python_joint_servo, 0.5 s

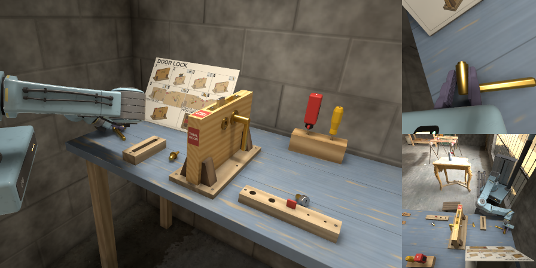R joints -5 101 69 114 61 -120 154, 456 391 19, 79 21 -58, 24 -97 -2, 23. Torso joints 580. Base. Camera 353 -684 486, 36 83 -42, 92 -38 5
arm.servo_j([-0.096, 1.763, 1.208, 1.995, 1.067, -2.091, 2.696])
arm.gripper.move(0.023)
torso.move(0.580)
base.move(0.000, 0.000, 0.000)

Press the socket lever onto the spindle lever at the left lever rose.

arm.servo_j([-0.086, 1.716, 1.272, 2.043, 1.164, -2.148, 2.703])
arm.gripper.move(0.000)
torso.move(0.578)
